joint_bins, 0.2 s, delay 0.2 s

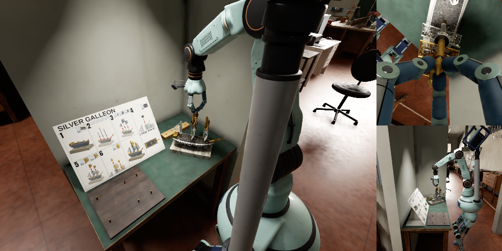R joints 11 7 110 1 60 58, 386 -82 258, -8 0 -100, 34 -94 -2, 9, tips 0 -14 145, 10 6 145, -10 6 145. Torso joints 285. Base. Camera -121 446 705, 58 -56 -60, -67 -74 5

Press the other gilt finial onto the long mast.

128 128 128 128 128 128 0 128 128 128 128 128 128 128 128 128 128 128 128 128
